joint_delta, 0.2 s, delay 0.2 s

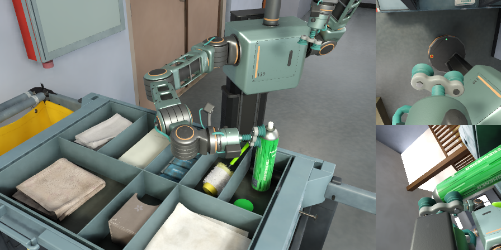R joints 89 55 99 59 21 -75 7, 666 -350 1206, 17 98 2, -37 9 -93, 0. L joints 153 2 75 87 68 -66 121, 387 -58 1314, -4 -12 -99, -89 -45 9, 40. Torso joints 703. Camera 1251 -706 1665, -81 23 -54, 27 96 0

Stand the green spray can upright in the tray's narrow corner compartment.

R470505530508491506501500 L501493500495500499501500
